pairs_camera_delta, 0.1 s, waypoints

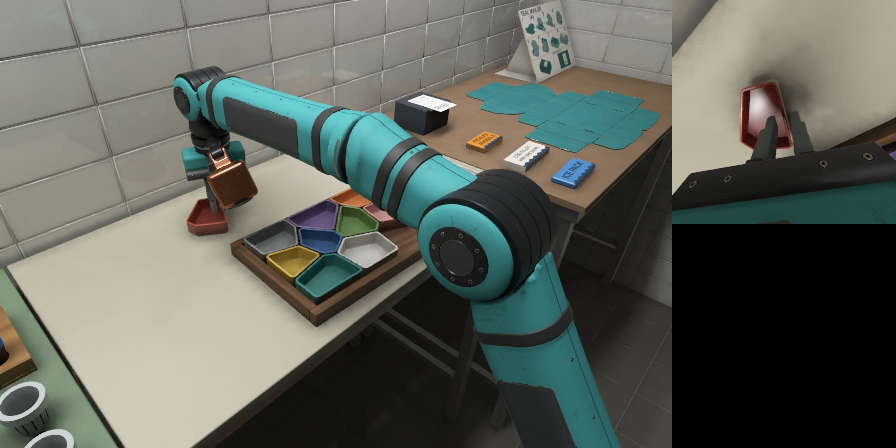R -231 -41 939, 0 82 57, 93 -20 30, 20. Camera 539, 0 -82 -57

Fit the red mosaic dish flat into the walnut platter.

position x=+0 y=+9 z=+7 rotation rx=+0.3 ry=+0.4 rz=+0.4
